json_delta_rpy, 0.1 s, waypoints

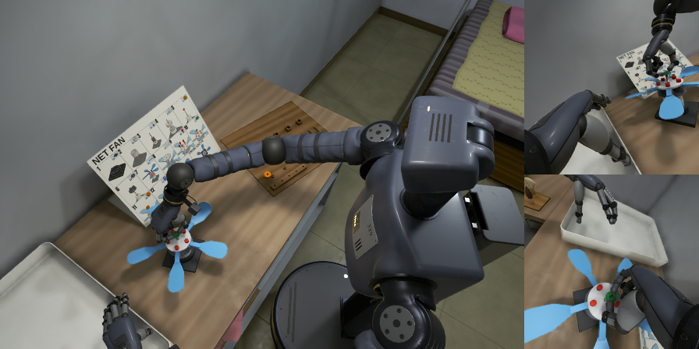R 621 -24 155, -22 2 -98, 72 67 -15, 8, tips 18 30 107, 19 62 108, 6 45 62, -10 43 56, -22 42 51. L 668 213 151, 16 -54 -82, -67 55 -50, 96, tips 15 12 123, 21 -106 124, 4 -106 125, -12 -107 122, -28 -104 102. Base. Camera 358 361 1088, 2 -57 -82, -99 -11 5

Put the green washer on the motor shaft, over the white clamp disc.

{"right": {"position": {"x": 0.0, "y": 0.8, "z": -2.3}, "rotation": {"roll": 0.0, "pitch": -0.2, "yaw": 0.0}, "grip": 0.00, "thumb": {"thumb_x": 0.0, "thumb_y": 2.7, "thumb_z": -2.2}, "index": {"index_x": 0.6, "index_y": -4.5, "index_z": -1.7}, "middle": {"middle_x": 0.0, "middle_y": -0.8, "middle_z": 0.6}, "ring": {"ring_x": -0.2, "ring_y": -0.2, "ring_z": -0.1}, "little": {"little_x": 0.3, "little_y": 0.0, "little_z": -0.1}}, "left": {"position": {"x": 0.7, "y": 0.1, "z": 0.5}, "rotation": {"roll": 0.5, "pitch": 0.3, "yaw": 0.7}}, "base": {"forward": 0.0, "left": -0.1, "turn_left": 0.0}}
